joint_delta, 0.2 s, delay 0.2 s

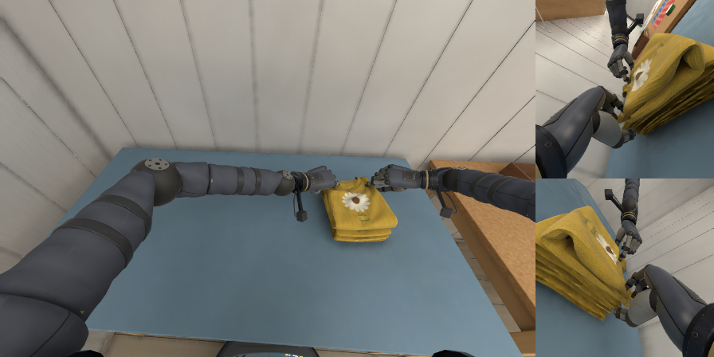R joints 79 57 -121 54 9 65 39, 583 -378 77, 41 38 -83, 6 90 44, 20, tips 16 22 124, 15 71 125, 7 43 73, -10 41 63, -22 40 57. L joints 75 3 -110 70 -10 -7 73, 576 -208 79, 43 -36 -83, -10 90 -44, 20, tips 15 -22 124, 15 -71 125, 6 -44 70, -10 -40 66, -22 -40 56. Torso joints 719. Base. Head 0 48. Camera 129 0 629, 67 0 -74, 0 -100 0

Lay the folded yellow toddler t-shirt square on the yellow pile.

R503500498494493502502498t499501500i499499500m499500501r500500502l500500502 L512506488513509492503497t500498500i500502500m500500503r500500500l500500503 E500500
